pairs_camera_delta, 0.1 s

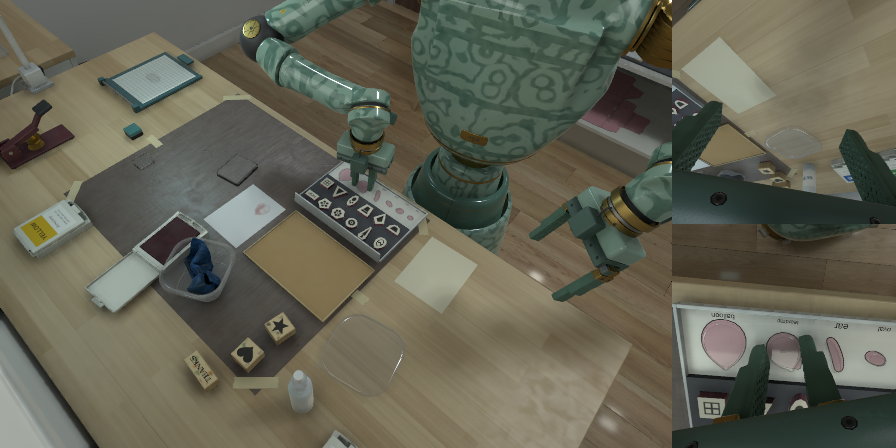R 61 -94 997, 0 57 82, 91 34 -23, 27. L 333 60 686, -43 56 71, 5 80 -60, 100. Base. Camera 753, 2 -60 -80

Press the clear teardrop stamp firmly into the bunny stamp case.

R: position x=-1 y=+1 z=+0 rotation rx=+2.8 ry=+1.3 rz=-0.9 grip=-6 | L: position x=+0 y=+0 z=+0 | base forward=+0 left=+0 turn_left=+0.0
